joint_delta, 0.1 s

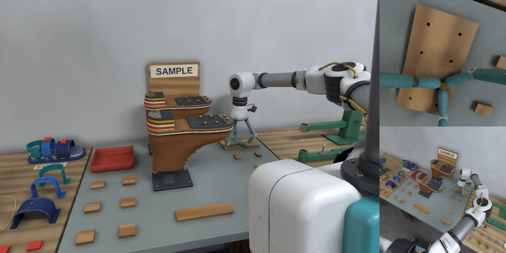R joints 111 34 -115 54 -72 80 38, 739 -265 -6, 0 0 -100, -93 36 0, 9, tips 0 -10 167, 10 6 167, -9 5 168. Torso joints 209. Base. Camera -76 247 485, 87 -32 -38, -34 -94 0

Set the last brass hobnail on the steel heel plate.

R504500501500501505500491t500501500i498499499m503498499 B500500500
